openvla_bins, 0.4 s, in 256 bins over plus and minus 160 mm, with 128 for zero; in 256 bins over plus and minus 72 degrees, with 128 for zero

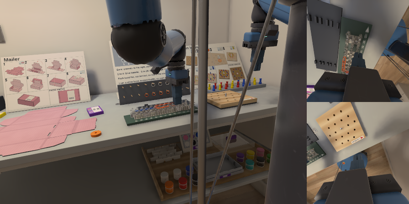R 380 -131 639, 8 91 42, 100 -7 -4, 2. L 93 -4 668, 8 96 28, 33 24 -91, 1. Base. Camera 250, -8 -96 -28

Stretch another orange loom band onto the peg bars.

128 128 128 128 128 128 16 128 129 123 132 173 139 13 128 128 128
